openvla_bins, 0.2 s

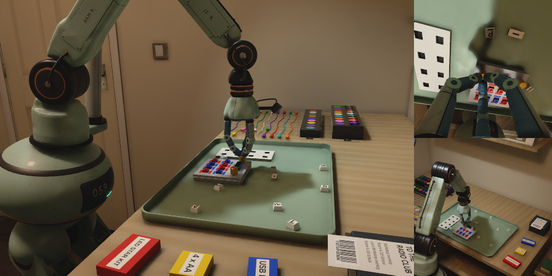R 96 34 948, 4 96 26, -56 24 -79, 4, tips 0 -10 147, 8 5 147, -9 5 147. Base. Camera 352, -4 -96 -27

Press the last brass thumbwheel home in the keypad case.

128 131 129 128 128 128 0 128 131 127 130 129 127 125 129 127 128 128 128
